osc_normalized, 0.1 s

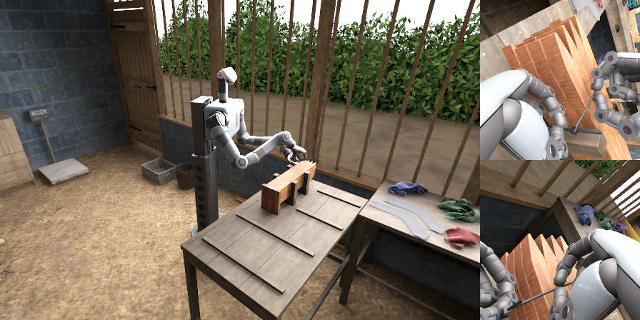R 602 9 975, 12 -5 -99, 95 31 10, 0, tips 17 37 108, 25 54 109, 6 44 75, -13 40 67. L 543 29 944, -6 -100 3, -80 6 59, 0, tips 15 -41 108, 24 -49 109, 6 -45 63, -14 -43 56. Base. Camera 719 -1724 1815, -27 86 -44, 95 30 0

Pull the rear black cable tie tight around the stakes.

[0.000, 0.000, 0.000, 0.000, 0.000, 0.000, 1.00, 0.000, 0.013, 0.000, -0.001, -0.010, 0.000, 0.000, 0.000, 0.000, 0.000, 0.000, 0.000, 0.000, 0.000, 0.000, 0.000, 0.000, 0.000, 1.00, 0.000, 0.000, 0.000, 0.000, 0.000, 0.000, 0.000, 0.000, 0.000, 0.000, 0.000, 0.000, 0.000, 0.000, 0.000]
